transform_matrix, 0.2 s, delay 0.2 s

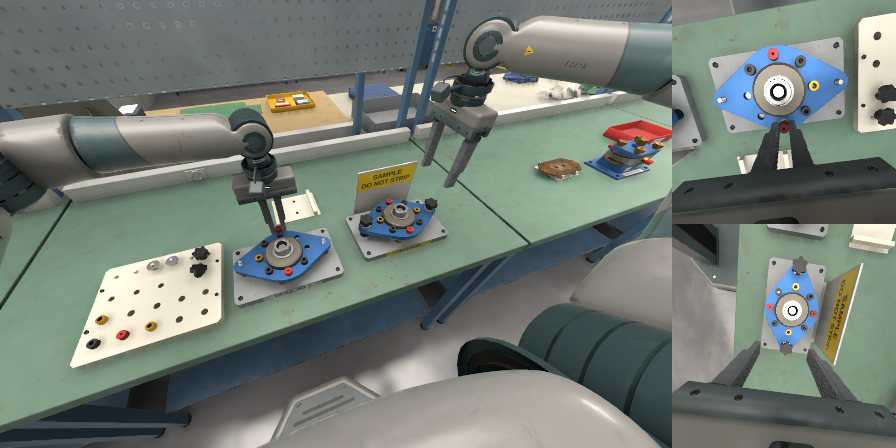R 500 -430 193, 0 0 -100, 100 0 0, 84. L 557 -10 74, 0 0 -100, 0 100 0, 17. Base. Camera 130 -28 527, 63 -22 -74, -33 -95 0
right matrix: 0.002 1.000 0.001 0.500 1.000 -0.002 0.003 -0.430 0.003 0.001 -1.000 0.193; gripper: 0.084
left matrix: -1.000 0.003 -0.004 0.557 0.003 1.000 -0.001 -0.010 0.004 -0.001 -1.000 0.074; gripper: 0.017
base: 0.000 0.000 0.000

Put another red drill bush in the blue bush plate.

right matrix: 0.002 1.000 0.001 0.501 1.000 -0.002 0.002 -0.430 0.002 0.001 -1.000 0.193
left matrix: -1.000 0.003 -0.003 0.556 0.003 1.000 -0.003 -0.009 0.003 -0.003 -1.000 0.053; gripper: 0.000
